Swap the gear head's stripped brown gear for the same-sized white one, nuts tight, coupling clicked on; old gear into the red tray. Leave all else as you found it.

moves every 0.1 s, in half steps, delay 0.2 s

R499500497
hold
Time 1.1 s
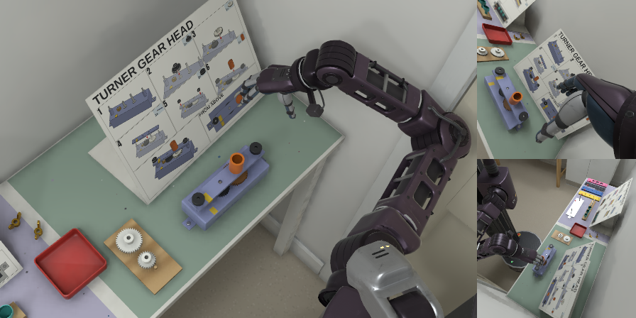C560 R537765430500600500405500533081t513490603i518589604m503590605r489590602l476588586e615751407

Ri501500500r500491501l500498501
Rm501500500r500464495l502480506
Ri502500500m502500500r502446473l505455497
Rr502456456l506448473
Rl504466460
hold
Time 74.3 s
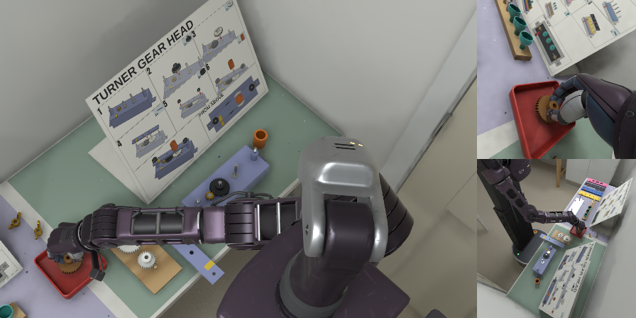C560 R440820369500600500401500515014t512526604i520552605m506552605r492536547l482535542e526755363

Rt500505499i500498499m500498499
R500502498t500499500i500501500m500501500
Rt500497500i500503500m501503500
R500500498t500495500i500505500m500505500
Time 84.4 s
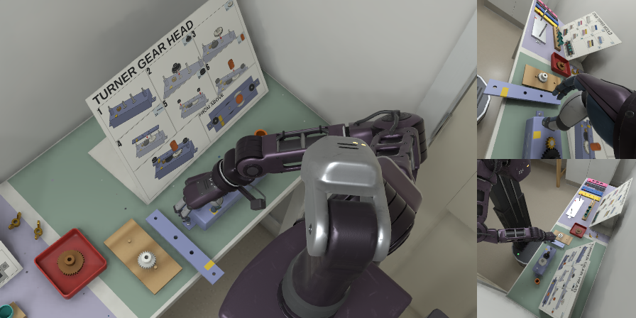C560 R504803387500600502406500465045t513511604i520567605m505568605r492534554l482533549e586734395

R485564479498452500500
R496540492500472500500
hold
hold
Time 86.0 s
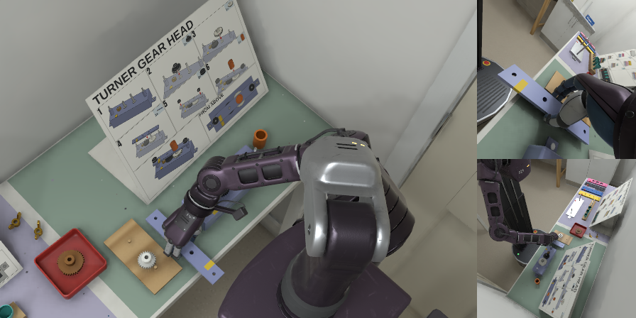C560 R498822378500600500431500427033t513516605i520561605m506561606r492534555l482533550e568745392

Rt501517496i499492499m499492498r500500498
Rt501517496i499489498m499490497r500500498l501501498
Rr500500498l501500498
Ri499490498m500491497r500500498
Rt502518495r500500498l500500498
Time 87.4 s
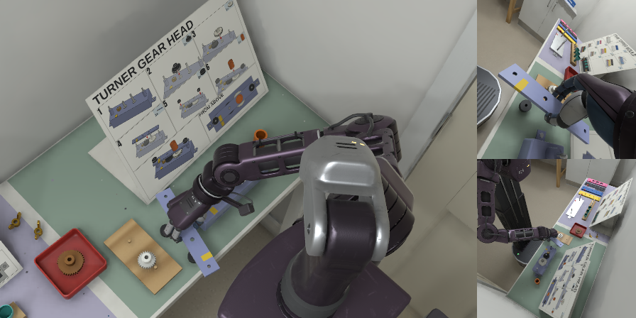C560 R500805381500600501412500452029t513519604i520560605m505561605r492535548l482534544e579738396

R542482570500578500500
R544492571500578500500
R544498571500578500500e545510457
R545500573500580500500e539518454
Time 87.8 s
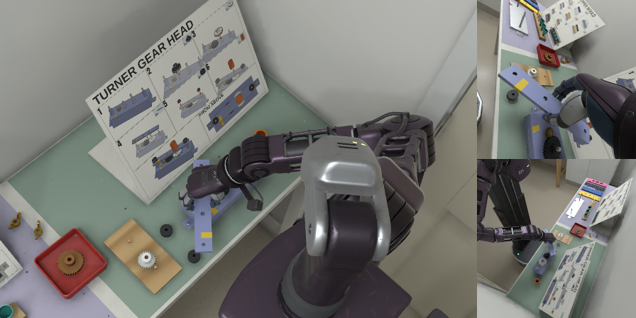C560 R508799394500600500400500500029t513519604i520560605m505561605r492535547l482534543e592733393

R544502571500578500500
R540504566500572500500
R531514548500558498500
R520522531500542498500
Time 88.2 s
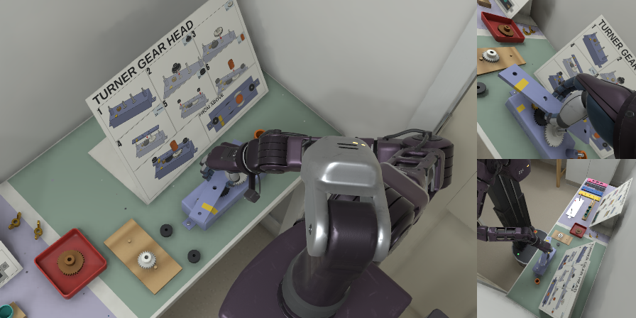C560 R516799408500600500413500549029t513519604i520560605m505561605r492535547l482534543e599735386

R509520511500524498500
hold
R498502498
hold
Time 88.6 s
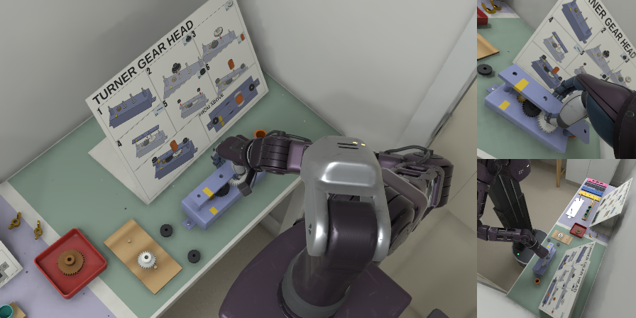C560 R520802413500600500428500569029t513519604i520560605m505561605r492535547l482534543e600740380

hold
R498502498502500500500
R498504498504498502500
R498506498t500518495r499501499l500501499
R500506498
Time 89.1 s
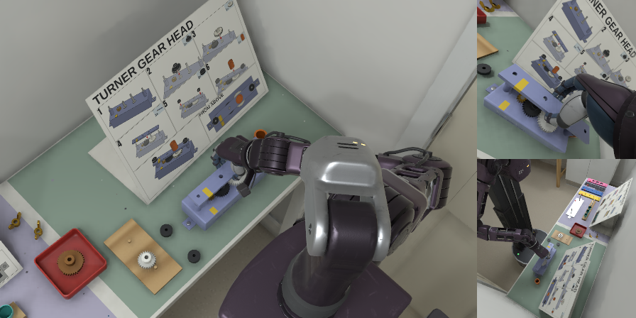C560 R520802414500600500428500569029t513519604i520560605m505561605r492535547l482534543e599741379

R500508498
R500508498
R498506498
Rt503517496
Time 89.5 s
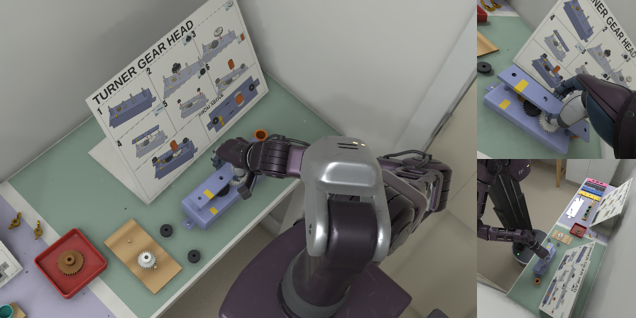C560 R520804413499600501427499569029t511519604i520560605m505561605r491536547l482535543e599741378

hold
hold
R498494498
R498486498
R498486498
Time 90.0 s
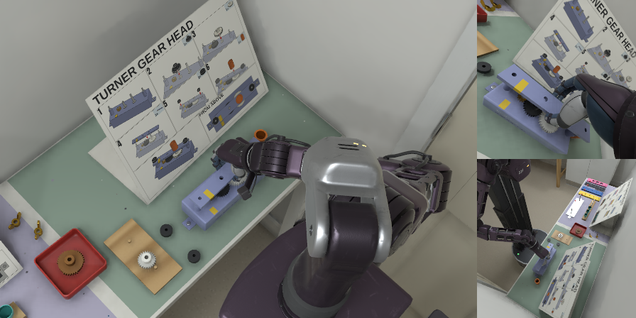C560 R520804414499600502427498569029t512519604i520560605m505560605r491536547l482535543e599742378

hold
hold
hold
R498502498500502500500
R498504500
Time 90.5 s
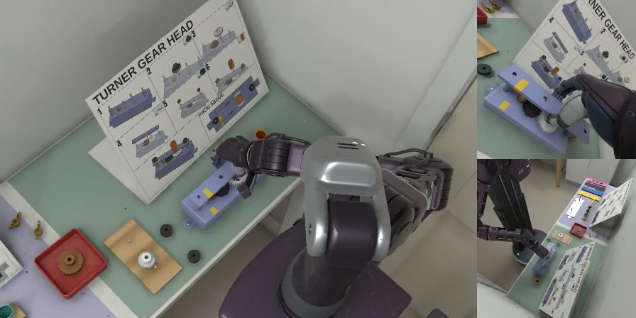C560 R520802413499600501427499569029t513519604i520560605m505560605r491536547l482535543e600741379

R498506500
R498506500500500498500
R498508498
R498508498
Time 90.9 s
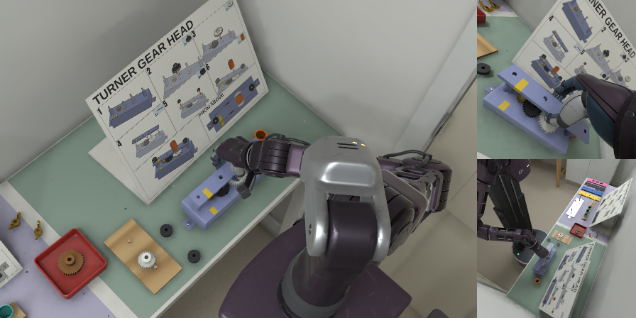C560 R520803414499600501428499569029t513519604i520560605m505560605r491536547l482535543e599741378

hold
hold
hold
R500512498
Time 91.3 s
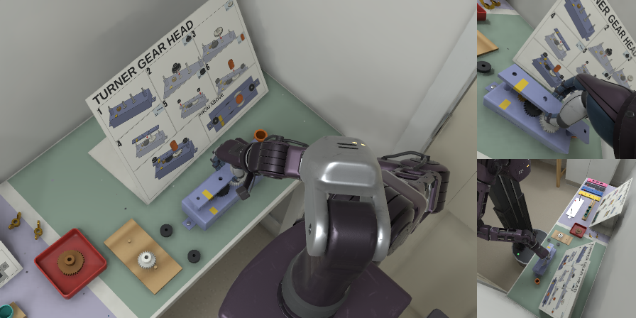C560 R520804414500600501428499569029t513519604i520560605m505560605r491536547l482535543e598742378

R500524498
R498524498
R498514498
hold
hold
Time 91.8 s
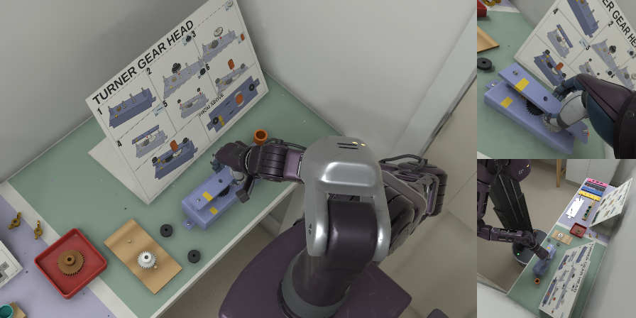C560 R520808413500600501428499569029t513519604i520560605m505560605r491536547l482535543e598743377

hold
R498502500t501509498i500495499m500496499
Rt500499500i500499500m500499500
Rt500498500i500502500m500502500
R498494496i500501500m500501500
R489470491500498500500t500498500i500503500m500503500
R477446479500494500500i500503500m500503500
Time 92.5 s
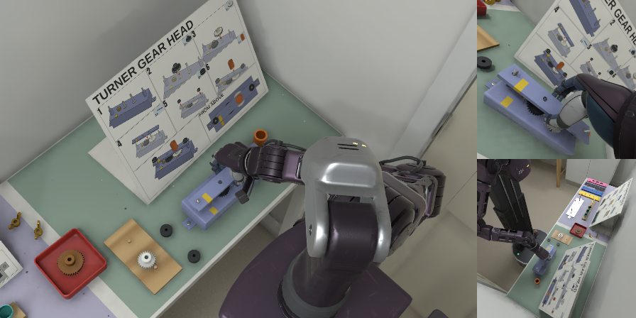C560 R520809414500600501428499569032t513516604i520561605m505561605r491536547l482535543e597744377

R452450461500488500500t500498500i500502500
R428474440500484500500r500498502l501498502
R414494429498484500500r500499505l500498504
R409502427498484500500l500499503
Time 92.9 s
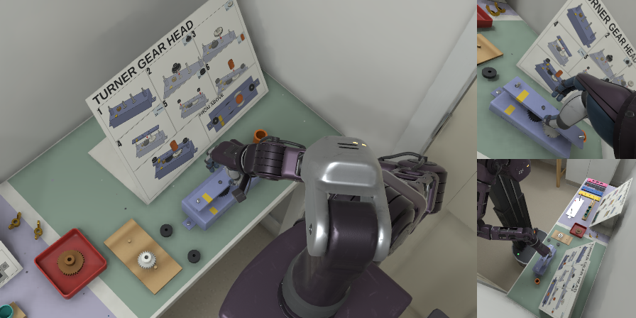C560 R516801410500600501426499567037t512515604i520564605m505564605r491536547l482535543e597743378

R414512429500484500500r500500503l500500505
R418526431500484500500r500501503
R432550442500484500500i500501500
R447572457500484500500r500500502
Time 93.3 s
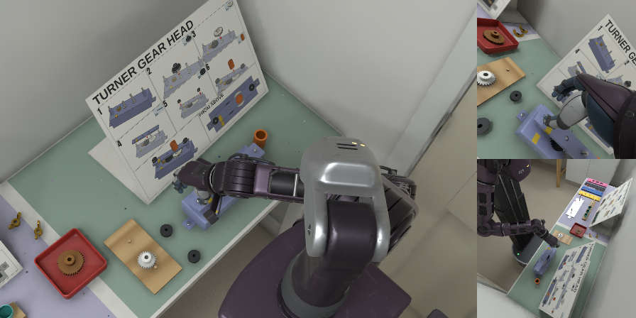C560 R499801397500600501419499558038t512514604i520564605m505565605r491534551l482533547e585752375

R468578474500488500500l501500501
R485570487500492500500
R498544496r500500501
R500518500500498500500
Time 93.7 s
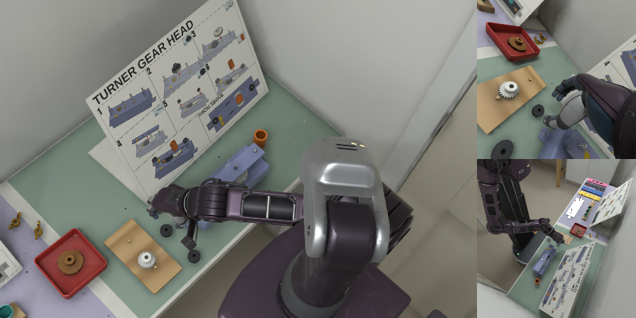C560 R489813388500600501413500550038t512514604i520565605m505565605r491535554l482533549e575758369

hold
Rr500499501
hold
R500506498
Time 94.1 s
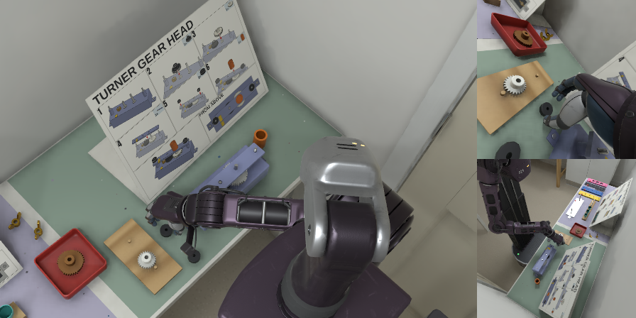C560 R488819388500600500412500548038t512514604i520565605m505565605r491534555l482533550e573759369

R498520498
R498530498
R498528500
R498522500t500512500i500489500m500488500
R498514500
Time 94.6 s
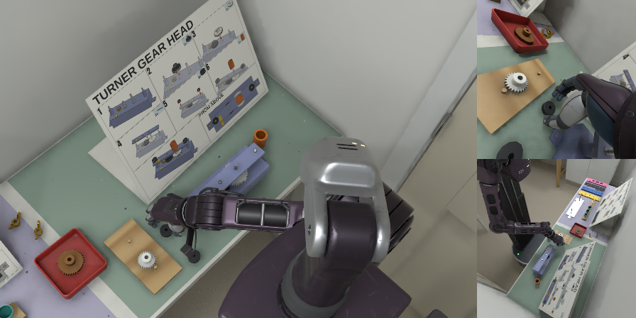C560 R488822388500600500412500548038t512514604i520565605m505565605r491534556l482533550e572759368

Rt500506500i500494500m500495500
Rt501505498i500499499m500498498r500500499
Rt501514496i499496499m499495497r500500498l500500498
Rt502520493i499492497m499491496r500500497
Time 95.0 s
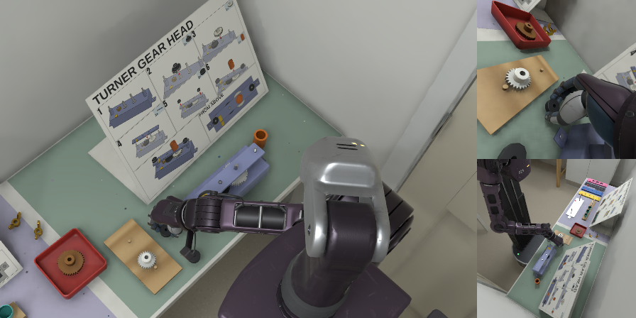C560 R488825388500600500412500548023t512521605i520556605m506557606r491534556l482533550e571760367

hold
Ri499490497m500489496r500500498l501500498
Rt501514496i499492498m500491497r500500498
Rt500511498i499493499m500492498r500500498l501500498
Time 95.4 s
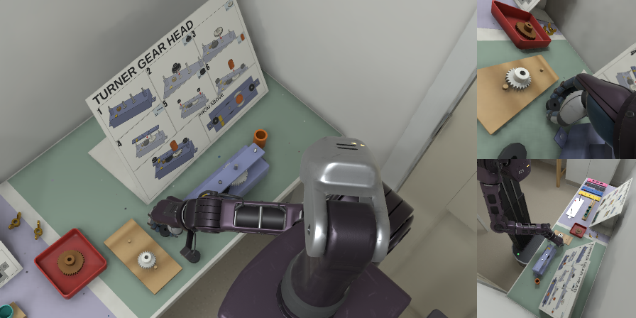C560 R488825388500600500412500548020t513524603i520557605m505557605r491534553l482533548e571760367

Rt500512497r500500498l500500498
R500496498m500493498r500500498
R500474498r500500498l500500498e509492513
R500448500500496500500
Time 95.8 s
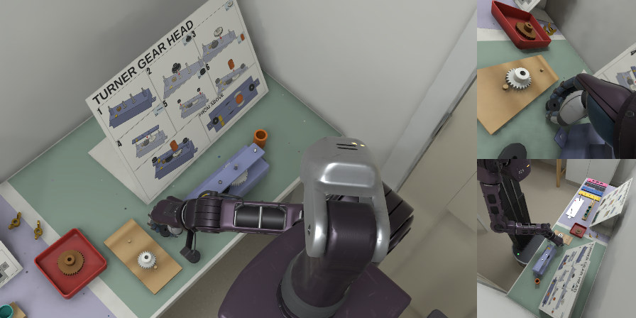C560 R488825388500600500412500548021t512523604i520556605m505556605r492534551l483533546e571760367

R500430500500474500500
R500428500500448500500t501514496r500501499l500501499
R504430502500428500500t502516495i498493498m500492497
R508434506500420498500t502518494i498492497m500491496r500501499
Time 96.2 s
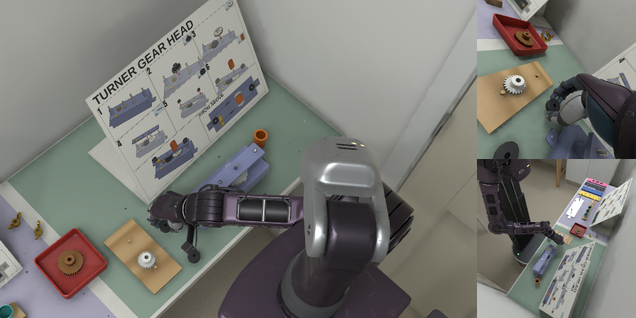C560 R488817388500600500410500544021t512523604i520556605m505556605r492533549l482533544e574757372

R519438509500418498500t502519494i498491497m500490496r500501499l500501499
R525444515498416498500
R537456522498416498500r500501499
R546470529498416500500
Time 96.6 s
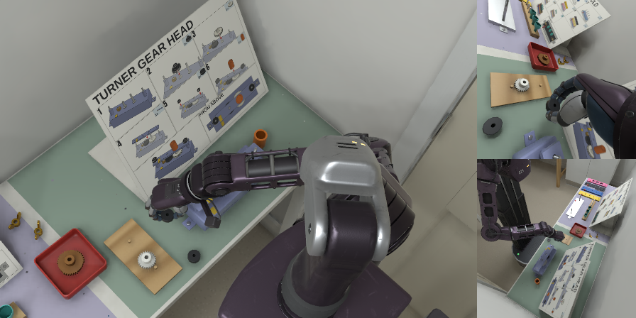C560 R490804389500600501400500496021t512523604i519556605m505556605r492535548l482534543e577743392

R552484533498416500500
R552496531498418500500
R542508526498428500500
R527520516498442502500
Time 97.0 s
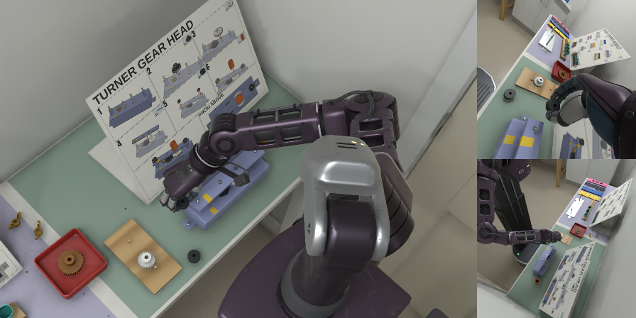C560 R498798394501600501417501445021t512523604i519556605m505556605r492535547l482535543e576729403

R512518507500464500500
hold
hold
hold
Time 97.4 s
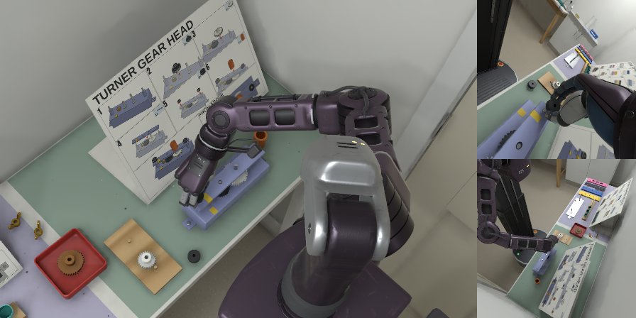C560 R504801398499600500444499417021t512523604i519556605m505556605r492535547l482535543e573729404

hold
R502502500
R502504500
R502506500
R500506498
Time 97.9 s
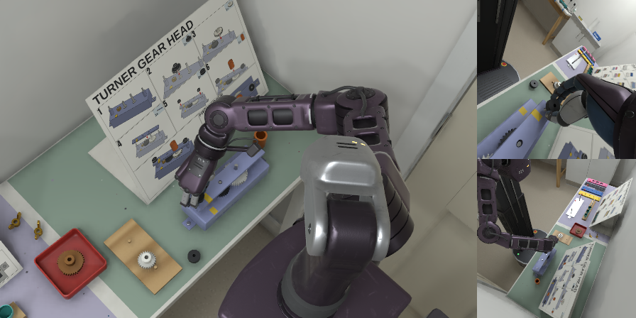C560 R504801398500600500446500416021t512523604i519556605m505556605r492535547l482535543e572729404

R498508498
R498508498
Rt501519494i499491498m500491497r499501500
hold
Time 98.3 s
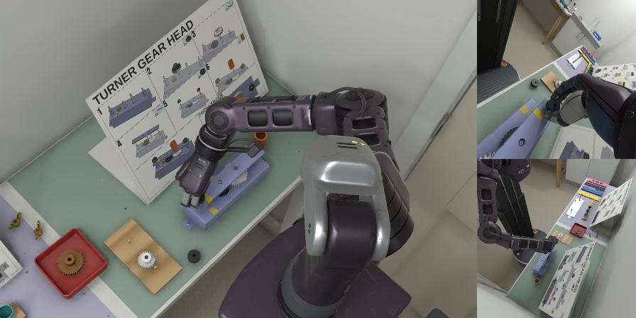C560 R505802398500600500446500416021t512523604i519556605m505556605r492535547l482535543e572730403

R500500496
hold
hold
hold
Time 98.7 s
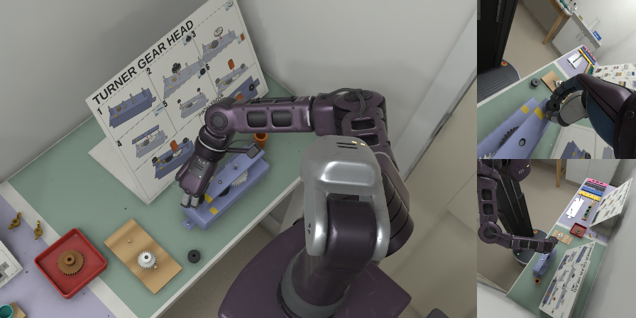C560 R505803398500600500446500416021t512523604i520556605m505556605r491536547l482535543e572730403

R500502498t501520493m500490496
R500504498500504500500t502521493i499490497m500489496
R498504498500526500500
R498502498500554500500
R498502498500582500500
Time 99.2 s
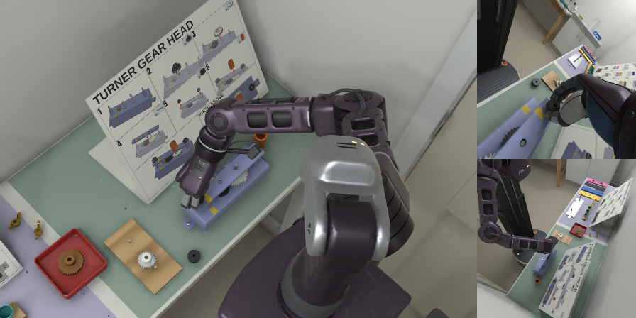C560 R505804398500600500445500416020t511523604i520556605m505556605r491536547l482535543e572731403

R500502498500600500500
R498500496500606500500e564512466
R496500494500606502500e564548434
R498500498500598502500t502514496i499495498m500494498e553570415
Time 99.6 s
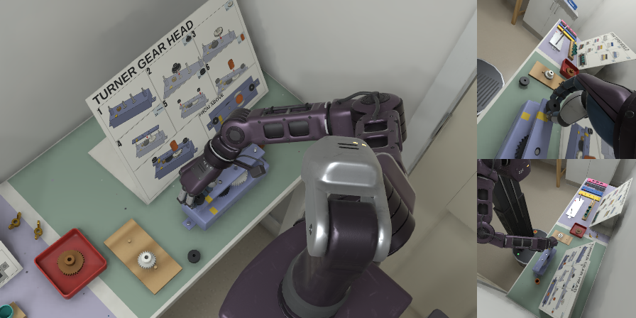C560 R505804398501600500413501450020t511523604i520555605m505556605r491536547l482535543e580729401

R498500500500580502500t501503500i500499500m500499500
R498500500502554500500t501499500i500503500m500502500
R498500500502528500500t501496500i500504500m500503500
R497500490
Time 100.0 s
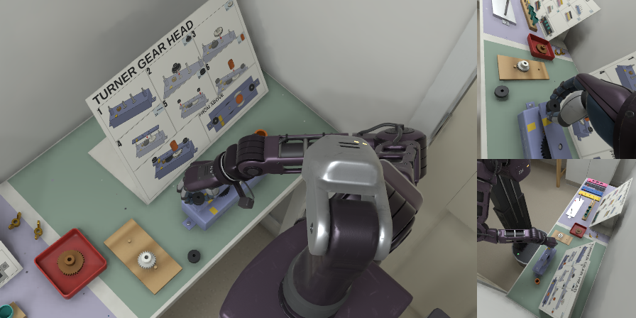C560 R505804397500600499401500510021t509522604i520555605m505557605r491536547l482535543e590739389

R492500462i500502500
R495500448t501500500
R514498467t501500500r500500501l500500501
R533498508t502500500r500500503l501498505
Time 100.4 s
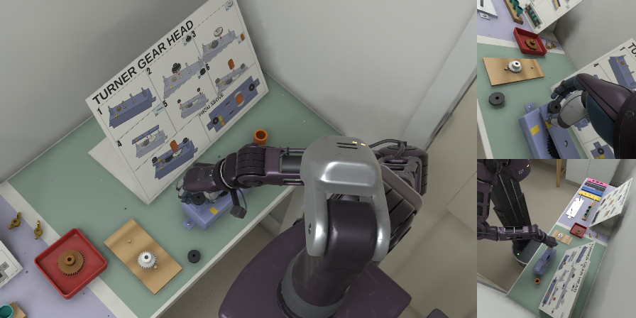C560 R504804395500600500403500522028t510519604i520559605m505560605r491536547l482535543e591743384

R537500544i500501500r500499503l500499504
R524502563r500499503l500499502
R507504578l500500501
R488504569i498497500m497486497r500500502l500500501
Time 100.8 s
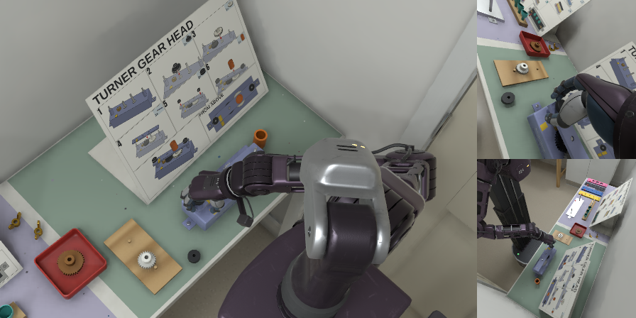C560 R508803393499600500402499522032t512519604i520559605m508567607r491536550l482533546e594741383

R470504540i496490500m499492498
R454500499i499496500m500499499r500500502l501500501
R452498463i500499500m500501500l501500501
R462496442m500502501r500500502l501500501
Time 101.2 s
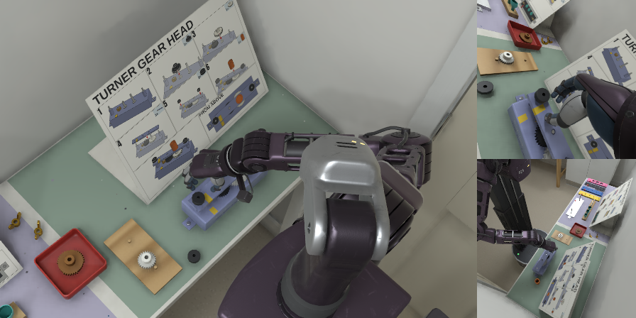C560 R507804405500600500402500522028t512519604i520561605m505559605r491535552l481533547e591738389

R484498433i500501500l500500501
R504500430t510504501l500500501
R522498441t516510501r500499501
R536498474t510510500
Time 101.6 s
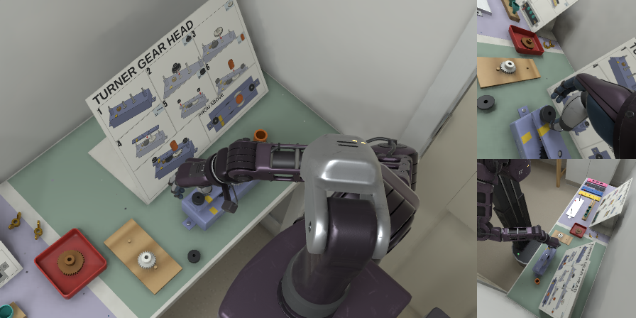C560 R501804398501600501402500522037t499510603i520560605m505560605r491535554l482533549e587744385

R547500513t502503500
R543502544t498500500r500499501l501500501
R528502562
R509504576
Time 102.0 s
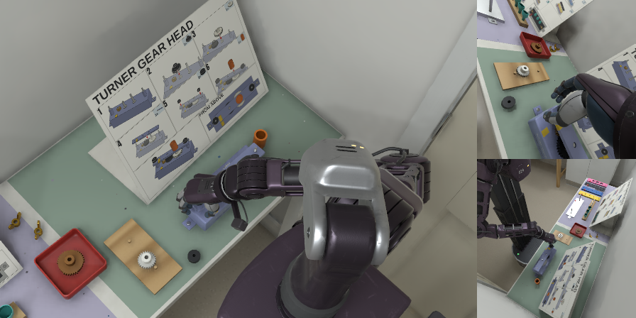C560 R506803391500600500402500522028t516520604i520560605m505560605r491534555l482533549e593743382

R490504569t499499500m497485497
R473504544i497490499
R454500505m500498499
R450498471i500499500m500501501
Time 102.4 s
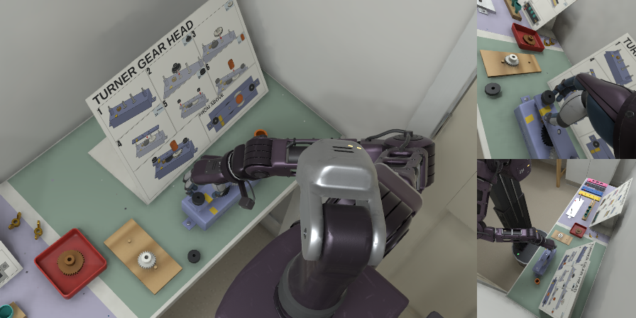C560 R508804403500600500402500522031t513519604i520564606m505561605r491534556l482533550e593738388

R460498442m500502501
R482498433
R504498428t508504500
R518498439t516510501
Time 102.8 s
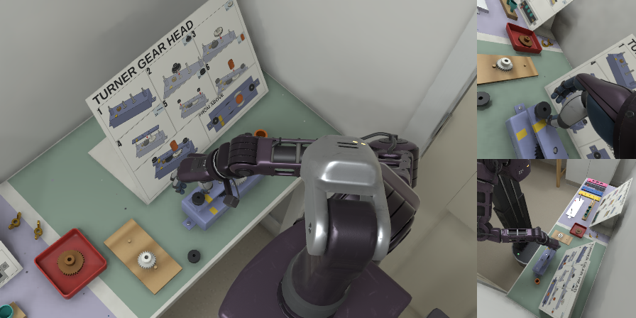C560 R501804401500600501402500522033t505514604i520560605m505559605r491534556l482533550e587743387

R534498470t511511500
R547502507t502503500
R545502541t499500500
R530502560t497498500
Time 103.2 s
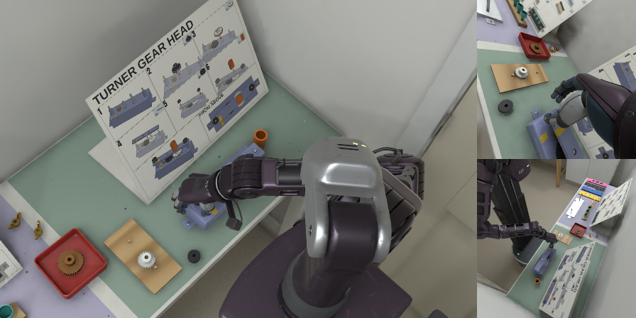C560 R503804390500600500402500522028t514519604i520560605m505560605r491534556l482533550e591744382

R511502576
R492504571m497486497
R475502548i497491499m498488497
R457500511i499494499m500498499
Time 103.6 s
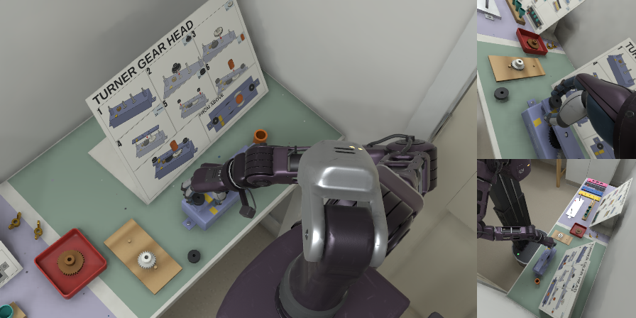C560 R508804398499600500402499521037t513519604i523568606m506568607r491534556l482533550e594738387

R450498473i500499500m500501501
R459498446
R478498433
R498500430t507504500m500501500
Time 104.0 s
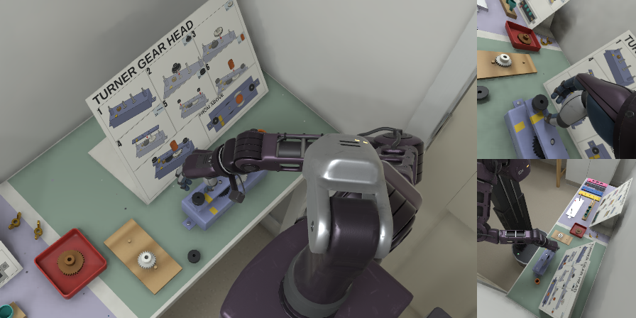C560 R502804403500600500402500522028t512518604i520559605m505559605r491534556l482533550e588741388

R518498435t515509501
R532498462t513513500
R546500503t503504500
R544502535t499500500
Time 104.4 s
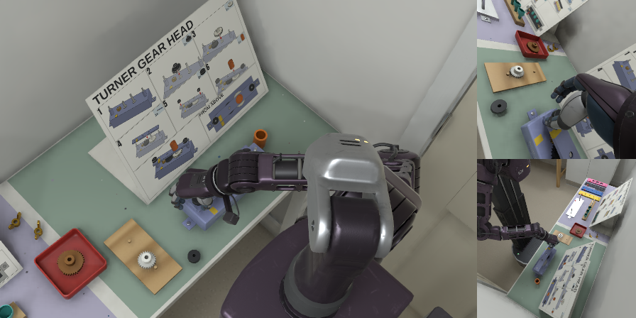C560 R501804392500600500402500522032t511516604i520560605m505560605r491534556l482533550e589745383

R532502560t497498500
R512502573
R494502572m497487498
R485502557i497492499m498487497
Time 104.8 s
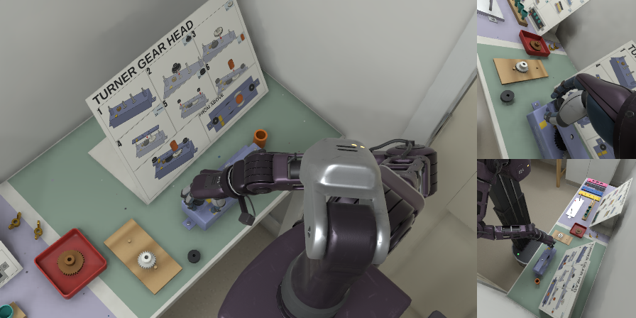C560 R508804394499600500402499521034t514519604i520560605m509572607r491534556l482533550e594739385

R486500527i498492499m499497499
Ri500498500m500501500
hold
Ri500501500
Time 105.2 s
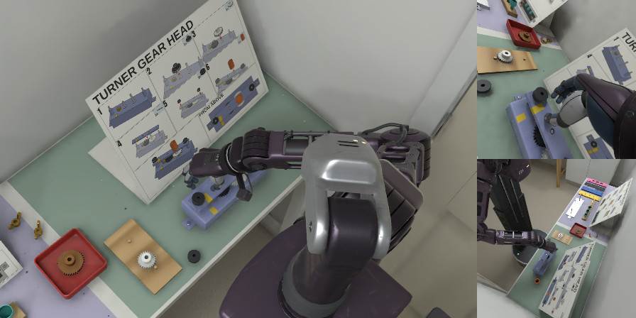C560 R507804406500600500402500522028t513518604i520560605m505558604r491534556l482533550e591737390

R498500498i500501500
R484500493
R463500482
R456500461
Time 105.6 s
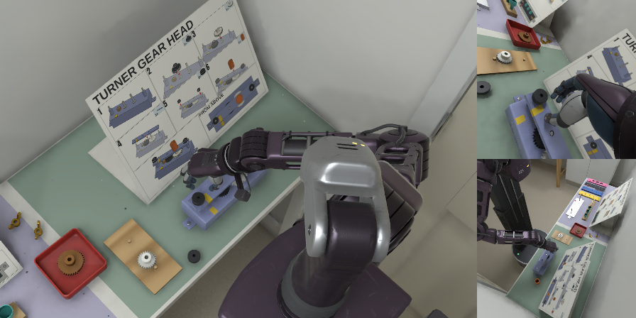C560 R506804405500600500402500522029t513518604i520560605m505560605r491534556l482533550e591738390

R466500440
R488498429
R507498425t511505501
R525498446t517512501
